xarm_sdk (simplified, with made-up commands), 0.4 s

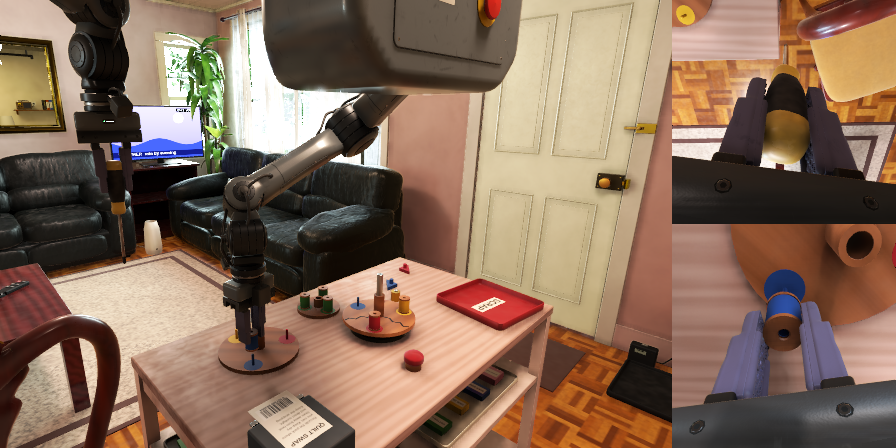R 319 33 884, -1 1 -100, 15 -99 -1, 26. L 430 220 1203, 0 0 -100, 21 98 1, 27. Base. Camera -352 436 1330, 70 -67 -27, -69 -72 1
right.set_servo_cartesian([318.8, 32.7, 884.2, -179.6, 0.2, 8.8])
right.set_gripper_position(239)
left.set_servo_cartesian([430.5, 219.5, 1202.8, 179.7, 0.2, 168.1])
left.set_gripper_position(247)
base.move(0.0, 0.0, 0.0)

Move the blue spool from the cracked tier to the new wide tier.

right.set_servo_cartesian([317.7, 32.4, 855.2, -180.0, 0.5, 8.8])
right.set_gripper_position(151)
left.set_servo_cartesian([430.4, 219.2, 1203.0, 179.7, 0.2, 168.1])
left.set_gripper_position(162)
base.move(0.0, -0.2, 0.0)
